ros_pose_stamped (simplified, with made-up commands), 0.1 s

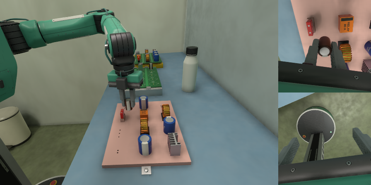R 381 -198 284, 0 0 -100, 0 -100 0, 110. L 586 137 90, 0 0 -100, 100 -9 0, 24. Base. Camera 730 -316 380, -19 86 -47, 98 18 -7
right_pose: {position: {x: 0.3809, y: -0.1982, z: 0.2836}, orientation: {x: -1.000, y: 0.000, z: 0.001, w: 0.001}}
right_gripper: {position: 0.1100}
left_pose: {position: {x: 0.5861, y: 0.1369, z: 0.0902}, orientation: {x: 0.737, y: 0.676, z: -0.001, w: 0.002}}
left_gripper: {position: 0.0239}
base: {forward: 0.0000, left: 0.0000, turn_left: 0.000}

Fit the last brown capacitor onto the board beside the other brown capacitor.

right_pose: {position: {x: 0.3807, y: -0.1983, z: 0.2835}, orientation: {x: -1.000, y: 0.000, z: 0.001, w: 0.000}}
left_pose: {position: {x: 0.5898, y: 0.1940, z: 0.0954}, orientation: {x: 0.737, y: 0.676, z: 0.001, w: -0.001}}
left_gripper: {position: 0.0002}
base: {forward: -0.0002, left: 0.0000, turn_left: 0.000}
